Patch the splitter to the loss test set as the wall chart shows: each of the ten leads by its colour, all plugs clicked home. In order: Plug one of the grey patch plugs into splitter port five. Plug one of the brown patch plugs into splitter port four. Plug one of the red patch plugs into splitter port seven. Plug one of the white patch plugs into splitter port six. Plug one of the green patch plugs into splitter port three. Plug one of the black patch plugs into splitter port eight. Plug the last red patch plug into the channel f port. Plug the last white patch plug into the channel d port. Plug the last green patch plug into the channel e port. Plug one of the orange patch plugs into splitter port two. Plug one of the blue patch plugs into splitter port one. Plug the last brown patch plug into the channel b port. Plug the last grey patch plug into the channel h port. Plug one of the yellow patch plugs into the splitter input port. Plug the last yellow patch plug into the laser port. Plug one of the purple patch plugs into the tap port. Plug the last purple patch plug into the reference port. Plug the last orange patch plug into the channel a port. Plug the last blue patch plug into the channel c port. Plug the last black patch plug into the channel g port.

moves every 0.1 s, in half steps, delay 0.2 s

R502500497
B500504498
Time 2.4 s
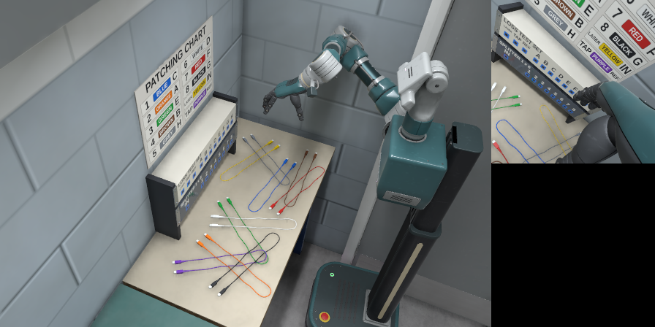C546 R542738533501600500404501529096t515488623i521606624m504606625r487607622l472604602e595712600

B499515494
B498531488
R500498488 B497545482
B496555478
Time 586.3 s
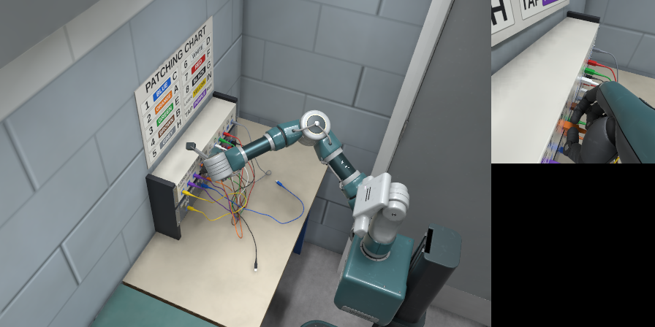C546 R477788519458587524541495591000t517536607i519556609m506545563r490543556l478542551e563736514

hold
Rt504521486i504481486
Rt504523485i504480485
Rt503518489i503484489
R502500497501500498500t501506497i501494497
R502500497505500496500t500499500i500501500
R502500497507500497500t500498500
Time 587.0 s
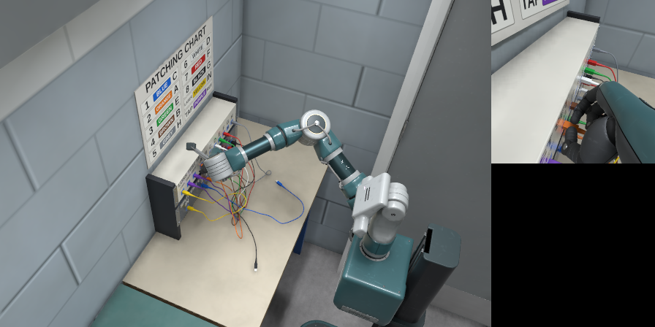C546 R477788519458587524541495591000t519536607i519556609m506545563r490543556l478542551e563736515

R502498497505500499500t500498500i500503500
Rt500497500i500503500
R502494497503500499500t500495500i500504500
R510482492t500496500
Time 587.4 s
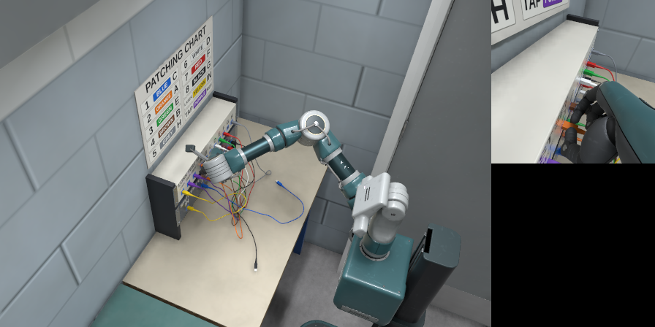C546 R478788519459587527541491591003t519534607i519558609m506545563r490543556l478542551e562736514

R523468486t500499500i500503500m500499503r500498502l500499502
R547464480t499502500i499502499m500498507r500499503l501498503
R567468475499502502500t499502500i499501499m500498507r500498507l501498505e546474516
R584482474495502504500m500499507r500500505l500499503e555478524
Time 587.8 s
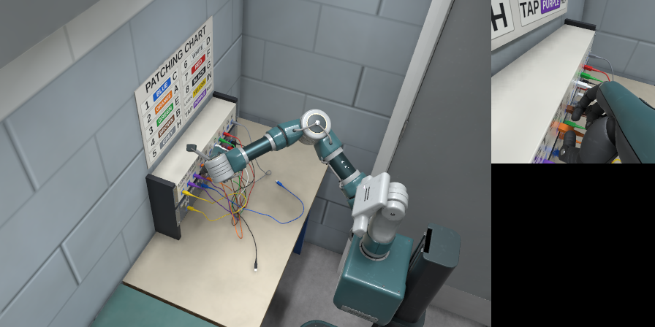C546 R481783518460587528541490591008t519531607i519562609m506545564r490542557l478541552e566733514

R593498474495504504500m500500505r500500502e564474522
R597516486495508504500m500500502r500500502l500500502e565478520
R595528501496510502500i500499500m500501502r500500502e561492527
R590538517497514501500
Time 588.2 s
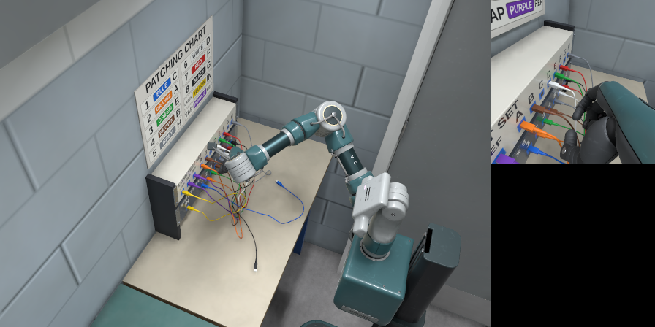C546 R499781513457586527543493590006t518532607i518563608m506543573r490542562l478540556e579727519

R584544527499516502500r500500502l501500502
R576542529499516502500
R566536526499514502500r500499501
R550528518500512500500r500499501l500500501
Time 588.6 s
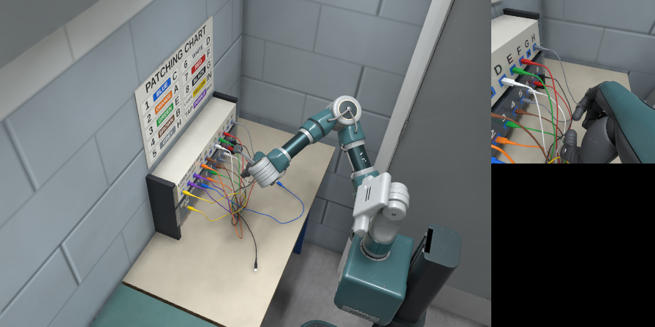C546 R516788516458586529551496586006t518532607i518562608m506544574r490541564l478539558e588729525

R533520511500508500500
R516510505
R506502501
hold
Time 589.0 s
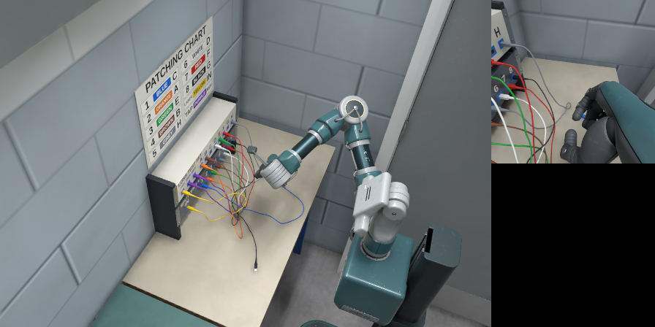C546 R527795521460586532558497582006t518532607i518562608m506544574r490540566l479539560e595734530

hold
hold
R500492496e501490498
R500478496e501476498
R502462497e502464501
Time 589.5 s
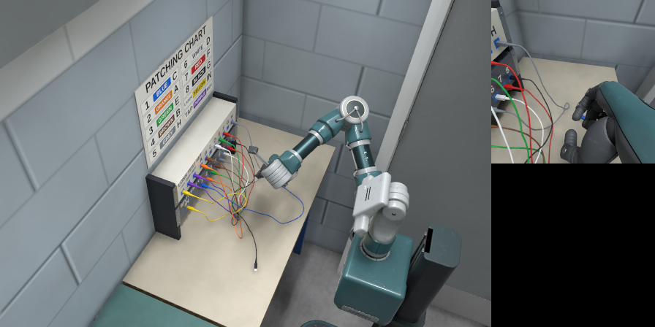C546 R527795522460586532558497581006t518532607i518562608m506544574r490540566l479539560e595734530

R501452498e502456501
R501444498e504452500
R499442497e504454500
R502448497e502458501
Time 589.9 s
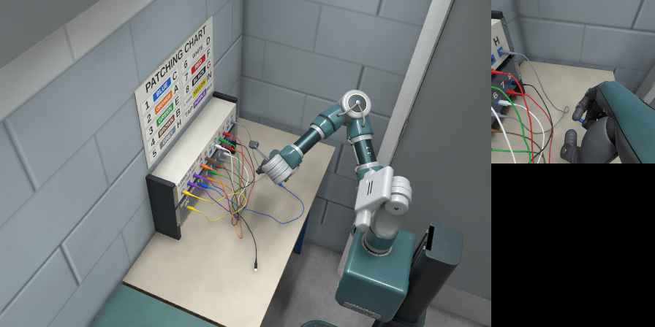C546 R527786522460586532558497581006t518532607i518562608m506544574r490540566l479539560e596724530

R502454497e502458501
R501458498e502458501
R499458497e500460500
R500458496e499462502
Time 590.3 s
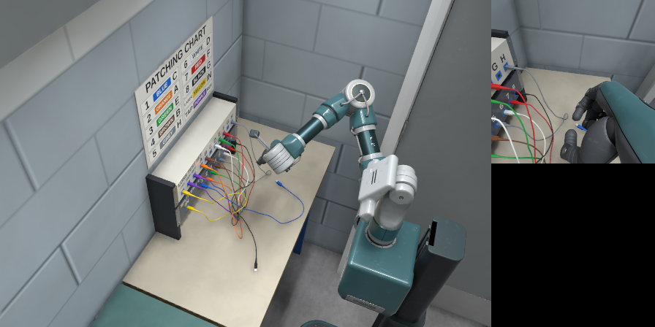C546 R527776522460586532558497581006t518532607i518562608m506544574r490540566l479539560e596717530

R502458497e501460503
R502460497e501458503
R501468498e498462503
R501482498e499478502
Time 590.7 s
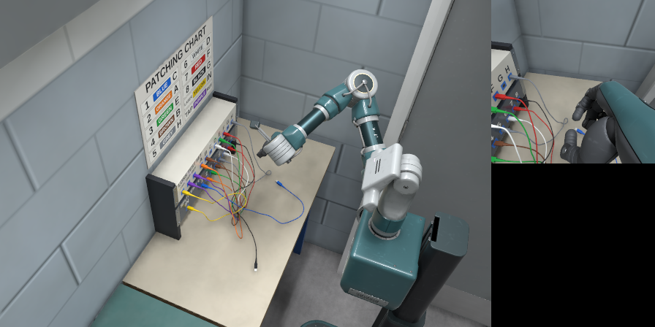C546 R527768522460586532558497581006t518532607i518562608m506544574r490540566l479539560e596707530

hold
hold
hold
hold
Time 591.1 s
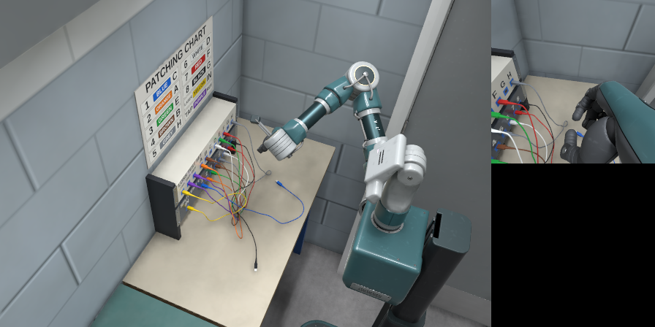C546 R527764522460586532558497581006t518532607i518562608m506544574r490540566l479539560e595702530

R502500497
R509516501500504500500
R518536509501506498500
R530562516503508499500
R537580520503510499500
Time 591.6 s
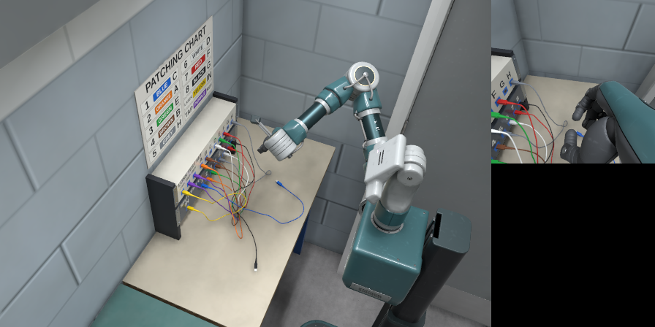C546 R528766522461586533559497580006t518532607i518562608m506544574r490540566l479539560e595704531

R542592523503512499500
R543594526503514499500e498548522
R544596524503514499500e498546520
R544596524503514499500e496548519
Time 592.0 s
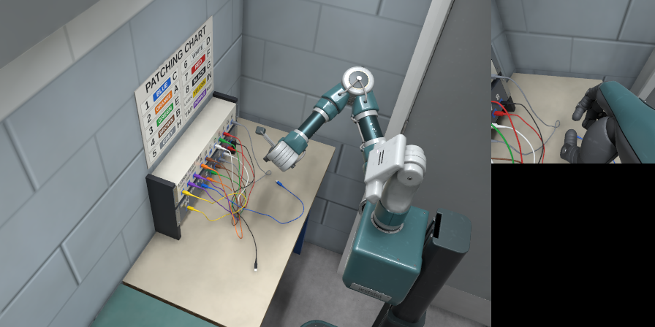C546 R535781527463585537564495576006t518532607i518562608m506544574r490540566l479539560e595711534

R544596524501514498500e503562523
R543596526501514498500e511576525
R543598526503512499500e516584524
R541596525503512499500e518582520
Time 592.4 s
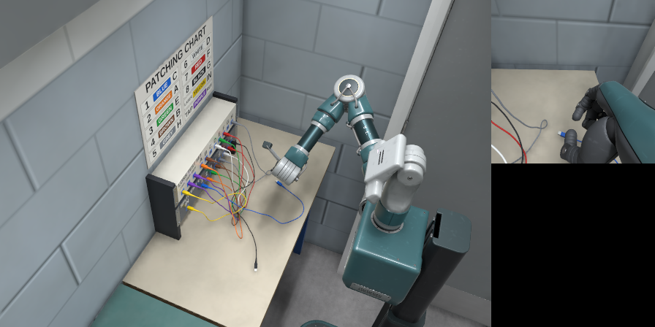C546 R544802533468585542572493569006t518532607i518562608m506544574r490540566l479539560e594722538

R537590520503512499500e517576515
R530584516500508500500e518572509
R518566509500504500500e509554505
R510544503
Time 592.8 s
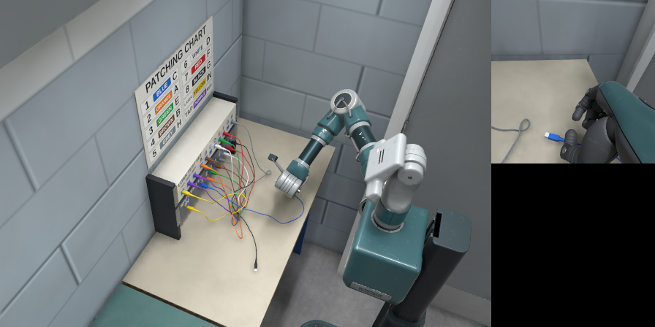C546 R554825539473585546578491562006t518532607i518562608m506544574r490540566l479539560e597743543

R504522498
R502506497500500500500
hold
hold
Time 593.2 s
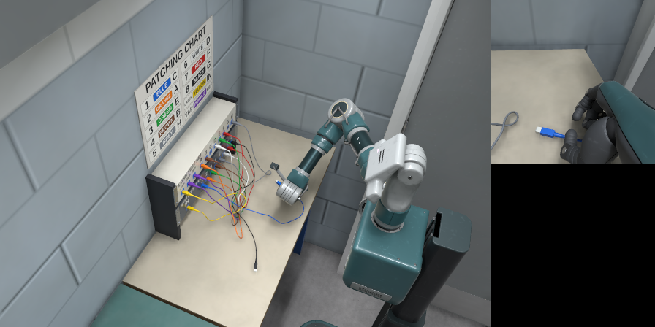C546 R556833540474585547579491561006t518532607i518562608m506544574r490540566l479539560e596747542

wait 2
R481512516500490500500
R464526532500482500500e509518501
R468536530500484500500
R485536517502490501500
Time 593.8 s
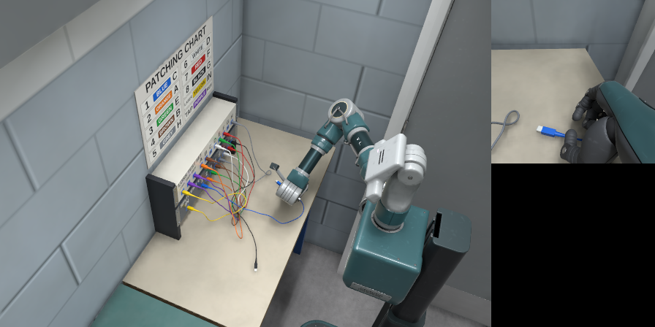C546 R554834542473585546578491563006t518532607i518562608m506544574r490540566l479539560e596747542

R492522505
hold
hold
Rt499498501
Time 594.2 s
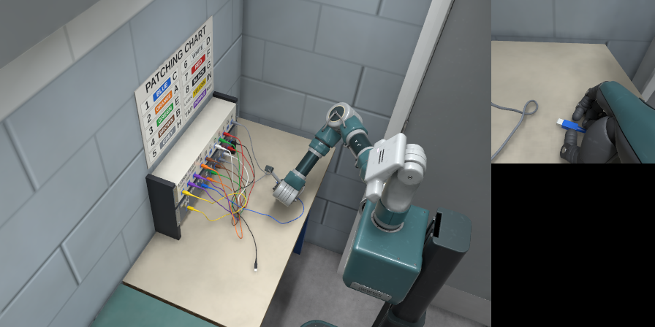C546 R550841546469584544572491569005t518533606i518562608m506544574r490540566l479539560e595751542

Rt499501501i500497500
Rt499503501i500495500
hold
Rt499503501i500495500
Rt499498500i500498499
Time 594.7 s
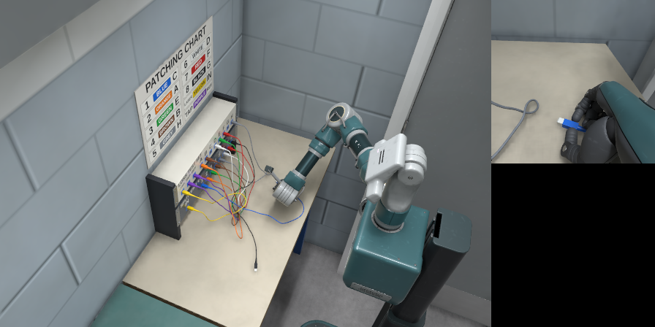C546 R549841546468584544572491569001t518535606i518559608m506544574r490540566l479539560e595751542

Rt500502498i501496497m500500499r500500499l500500499
Rt500505497i501493496m500500497r500500497l501500497
Rt500507497i501492496
Rm500500497r500500497
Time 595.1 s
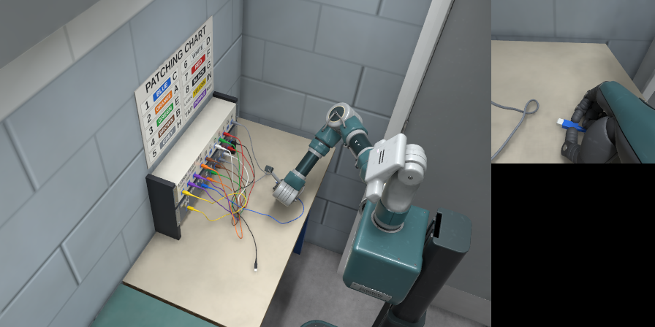C546 R549841546468584544572491569000t518535605i519557607m506544573r490540565l478539559e595751542

Rm500500497r500500497l500500498
Rm500500497l500500498
Rm500500497r500500497l500500498
Rm500500497r500500497l501501498
R503502499
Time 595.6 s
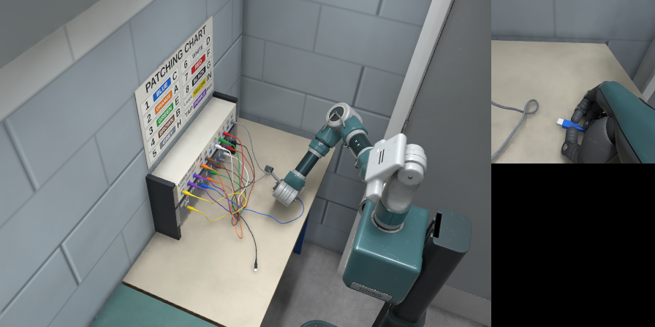C546 R549841546469584544572491569000t518536606i518557608m506544567r490540560l479540554e595751542

Rm500500497r500501497l500501498
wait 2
R501496498t500511495i502489494m500501499r499501499l500501499
R502490497t501513493i503487492m500501499
R500474496500500500500t501512494i503488493m500501499r500501499l500501499
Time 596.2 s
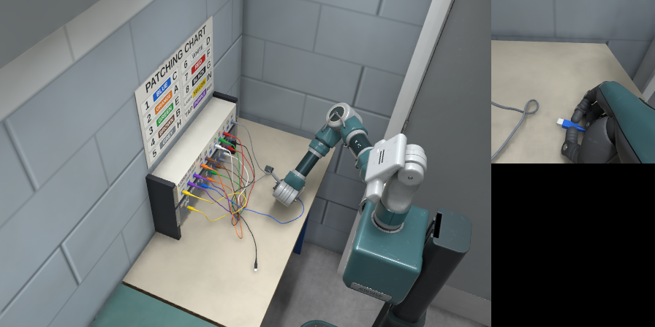C546 R549841546468584544572491569000t518536606i518557608m506544564r490541557l479541552e595751542

R498454492499498502500t501508497i502492496r500501499
R492434479496492502500t500506497i501493496
R486420466494488506500r500501499
R478414456494484506500t501507497r500501500
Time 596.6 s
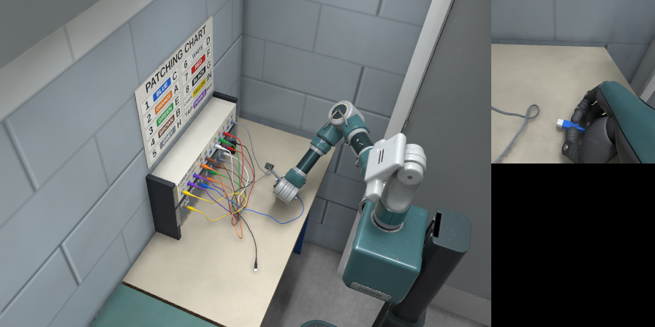C546 R549834546468585542571492570000t518536606i519557608m506545563r490542556l478542551e600747543

R471412452494482506500t501508496i502491495
R463412452495482504500t501510495i502490494e503460499
R459412456496482502500t501511494i502489493
R450414458499482502500t502512493i503488492
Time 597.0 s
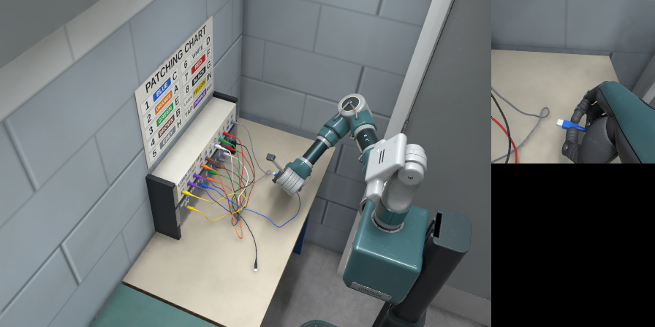C546 R543816536459585534563499578000t518536606i519557608m506545563r490543556l478542551e603740543

R447418461500484500500t501511494i502489493
R437422469500486500500t501510495i502490494
R426430479500486500500t500506497i501493496m500500499
R415444490500488500500
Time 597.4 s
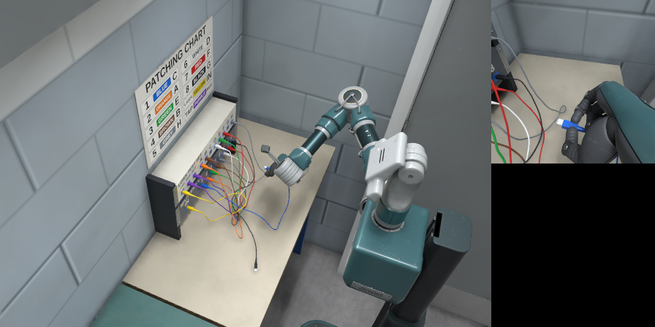C546 R534800529455585528554500584000t518536606i518557608m506545563r490543556l478542551e599734542

R407456502500490500500t501507497e451470480
R402466511500490500500
R402474515500490500500t501508496i502491495
R410488518t501510495i502490494
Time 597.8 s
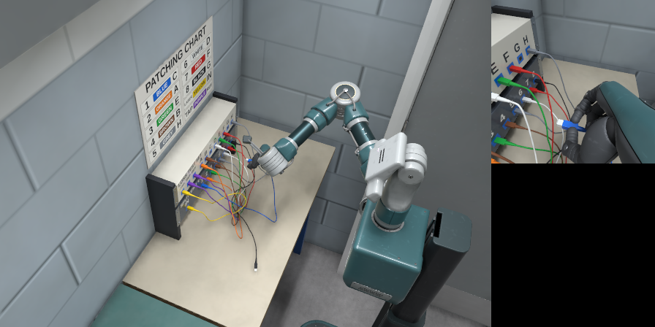C546 R513787527454585523545500589000t518536606i518557608m506545562r490543556l478542551e586726537

R421502518502496501500t501511494i502489493m500500501
R444512515t502512493i503488492
R468518511t502514492i503487491
R487512506
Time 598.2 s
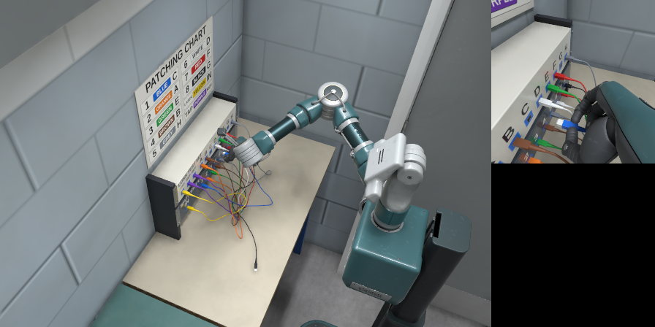C546 R494786531453586521541500591000t518536606i518556608m506545562r490543556l478542551e576726533

R497504501t501510495i502490494m500500499
Rt500506497i501494496
hold
R499500497
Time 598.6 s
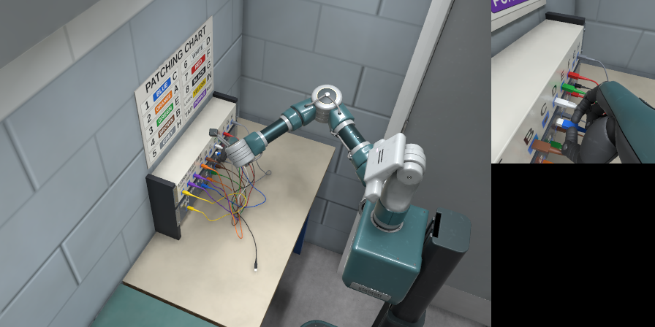C546 R491788533453585522541500591000t518536606i518556608m506545562r490543556l478542551e575727533

R488502500498500499500
R479502504499502497500
R484502504499502497500
hold
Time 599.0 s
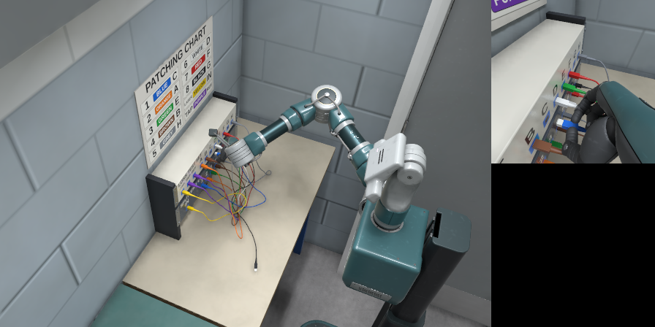C546 R490788533453586521541500591000t518536606i518557608m506545562r490543556l478542551e574727533

R501498498
hold
hold
hold
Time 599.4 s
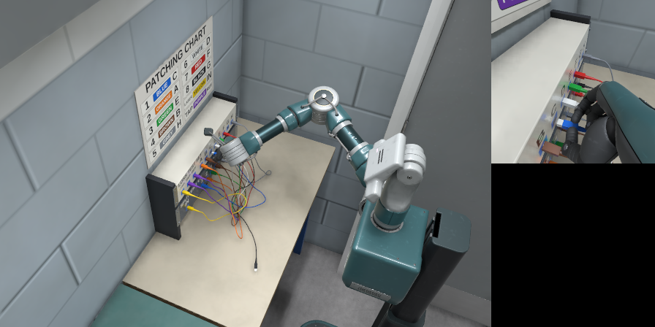C546 R488789534454586521542500591000t518536606i518557608m506545562r490543556l478542551e572727532

hold
R500496496
hold
R502498497
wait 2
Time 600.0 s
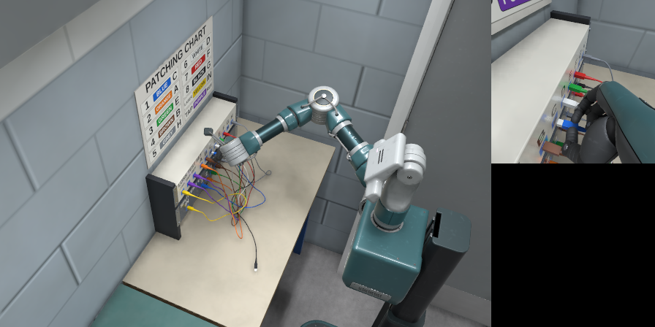C546 R488788534454586521542500591000t518536606i518557608m506545562r490543556l478542551e572727532

R500498500
R499498502
R497498501
R497498501
R496498500
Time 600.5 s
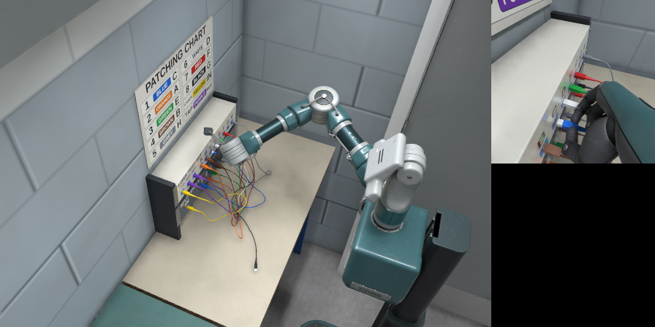C546 R488788534454586521542500591000t518536606i518557608m506545562r490543556l478542551e572727532

R496498500
Rt501508496i501492496m500500501
Rt502509495i502491495
Rt502510495i502490495
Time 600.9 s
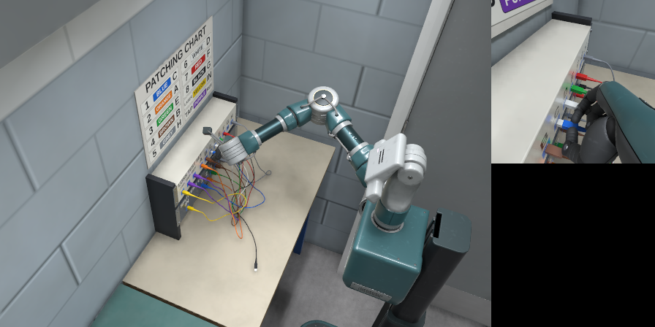C546 R487788535454586521542500591000t518536606i518557608m506545562r490543556l478542551e572727531

Rt502512494i503489494
R497500501t502514492i503487492
hold
R495498497i498486491
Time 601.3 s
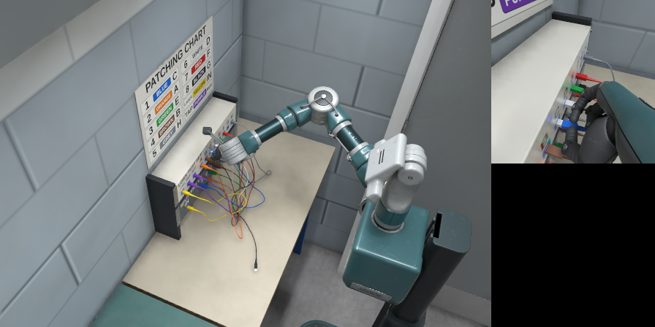C546 R487788535454586522543500590000t518536606i524556608m506545563r490543556l478542551e572727531

Ri503487491
hold
hold
R497500498t504519488i504482487
R494500499500502500500t505521487i505480486
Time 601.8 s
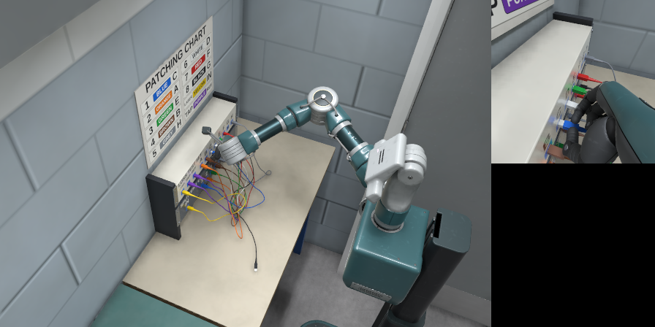C546 R486788535454586521542500591000t517536606i518557608m506545563r490543556l478542551e571727531

R494498499500504500500t505522486i505479485
R493498500
R490500501500504500500
hold
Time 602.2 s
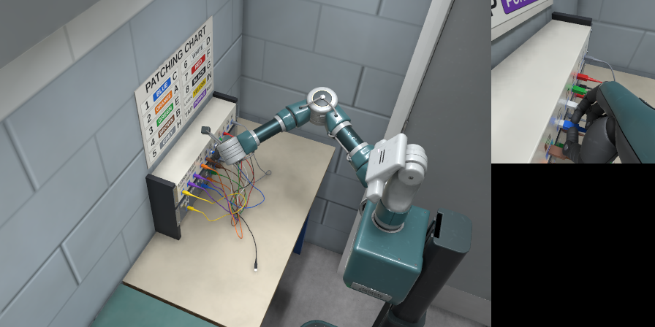C546 R486788535455586522544500590000t517536606i518557609m506545563r490543556l478542551e570727531

R490500501499504502500
R488500500
R487500502
R486500501
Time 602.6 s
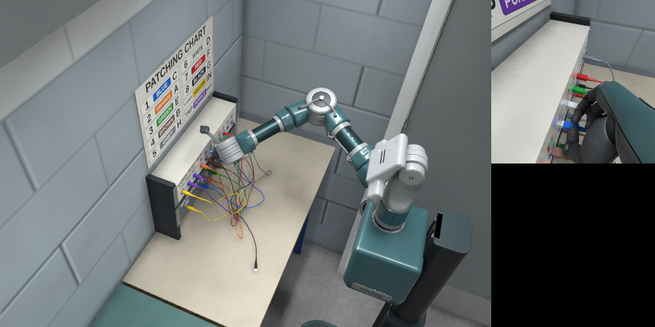C546 R486788535455586523546500589000t517536606i518557609m506545563r490543556l478542551e569728530

hold
R491500499
hold
hold
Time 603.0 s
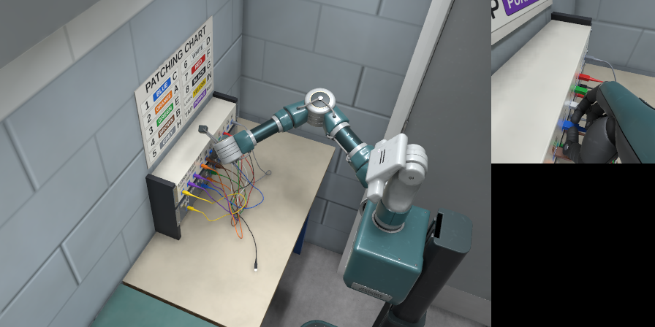C546 R485788535455586523546500589000t517536606i518557609m506545563r490543556l478542551e569728529

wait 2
R494500499
R497500498
R501500498
R504498498
hold
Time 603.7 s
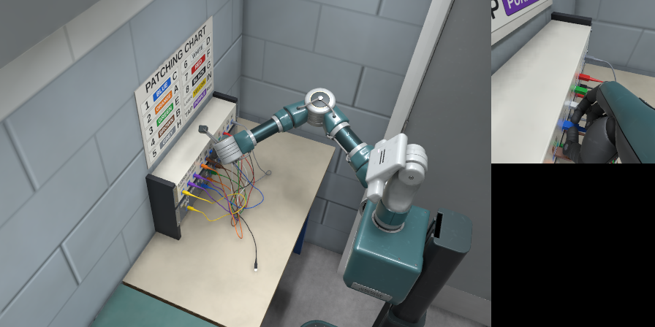C546 R485788535455586523546501589000t517536606i518557609m506545563r490543556l478542551e569728530

R503498495
hold
Rt504518489i504482487m500500499
Rt504513492i503486490m500501498r500501499l500500499
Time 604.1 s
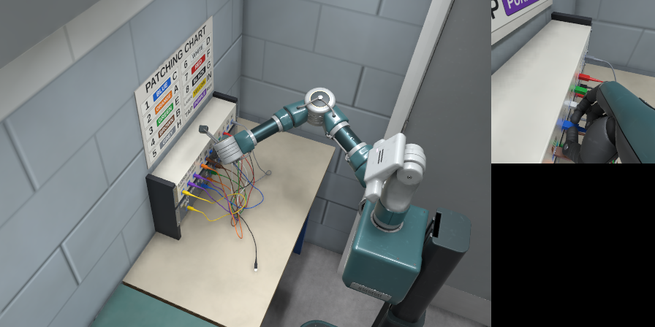C546 R485788535455586523546501589000t517536606i518557609m506545563r490543556l478542551e569727530

Rt503510495i502489493
R504498498t503510495m500501500
Rm500499501
R504500498
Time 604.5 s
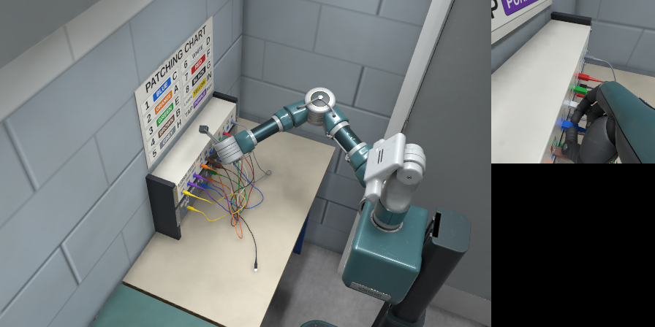C546 R485788535455586523546501589000t518536607i518556609m506546561r490544555l478542550e570727530

hold
hold
Rt502509496i502491495
Rt501503498i501497498
Rt500499500i500501500
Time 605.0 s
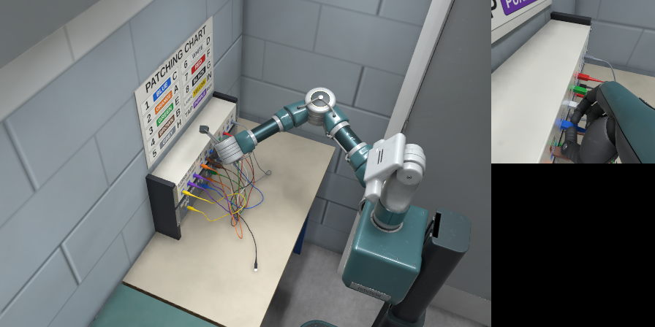C546 R485788535455586523546501589000t519536607i519556609m506545562r490544555l478542550e570727530

Ri499502500
R502498497t500498500i499503500
Rt500497500i499503500
Rt500496501i499505500
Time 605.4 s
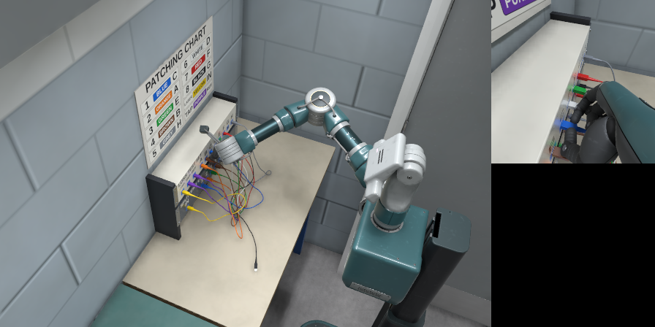C546 R485788535455586523546501589002t519534607i519557608m506545562r490544555l478542550e570727530

Rt500497500
Ri499505501
hold
hold
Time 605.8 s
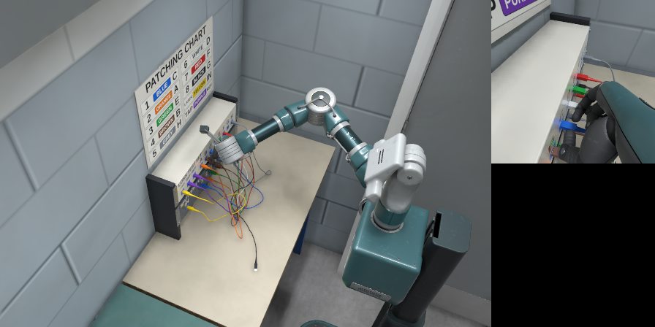C546 R486788535455586523546501589008t519530607i518561608m506545562r490544555l478542550e570727530

R501500498
hold
hold
R502496497
R509486494i500500501
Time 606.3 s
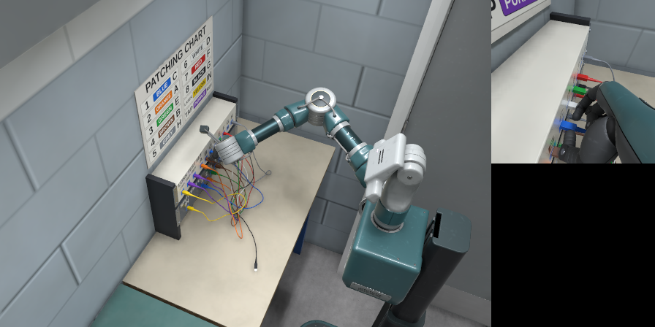C546 R486788535455586523546501589009t519530607i518562608m506545562r490544555l478542550e570727530

R516474489
R525464482t499502500i500500499m500499504r500500503l501498502e517478503
R529462480i500500499m500499506r500498506l501498505
R528472482i500499499m500500506r500497507
